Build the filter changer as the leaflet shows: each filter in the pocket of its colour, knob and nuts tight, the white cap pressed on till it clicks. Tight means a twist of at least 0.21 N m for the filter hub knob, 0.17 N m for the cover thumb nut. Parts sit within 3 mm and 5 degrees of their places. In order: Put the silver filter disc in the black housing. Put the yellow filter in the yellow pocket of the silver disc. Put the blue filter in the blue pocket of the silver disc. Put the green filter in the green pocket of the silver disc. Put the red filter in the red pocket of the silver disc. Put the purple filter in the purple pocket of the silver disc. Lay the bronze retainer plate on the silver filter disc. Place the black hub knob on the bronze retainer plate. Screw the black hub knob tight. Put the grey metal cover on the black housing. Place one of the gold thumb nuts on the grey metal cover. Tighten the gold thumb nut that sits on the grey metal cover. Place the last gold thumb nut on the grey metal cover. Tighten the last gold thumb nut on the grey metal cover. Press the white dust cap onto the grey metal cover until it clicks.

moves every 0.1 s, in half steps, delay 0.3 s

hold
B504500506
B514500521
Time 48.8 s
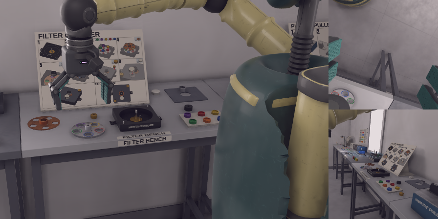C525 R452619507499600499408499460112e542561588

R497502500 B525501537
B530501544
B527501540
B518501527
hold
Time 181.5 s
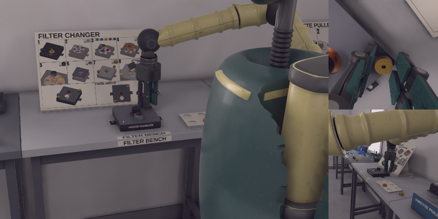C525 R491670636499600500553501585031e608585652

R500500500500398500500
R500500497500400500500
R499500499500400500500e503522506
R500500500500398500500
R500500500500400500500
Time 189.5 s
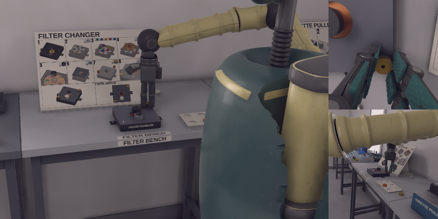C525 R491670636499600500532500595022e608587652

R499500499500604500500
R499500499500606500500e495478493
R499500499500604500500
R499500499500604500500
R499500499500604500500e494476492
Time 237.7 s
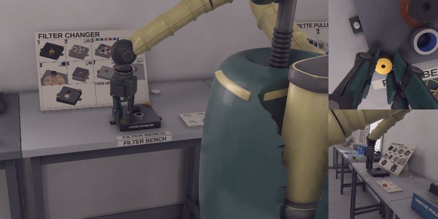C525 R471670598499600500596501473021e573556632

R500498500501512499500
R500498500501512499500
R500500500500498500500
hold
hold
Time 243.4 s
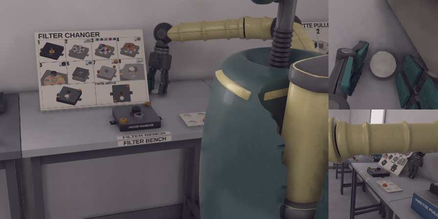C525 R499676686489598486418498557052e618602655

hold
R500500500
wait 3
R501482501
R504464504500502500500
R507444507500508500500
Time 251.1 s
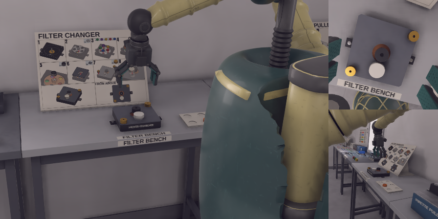C525 R481645616494598517596501529112e596552635

done
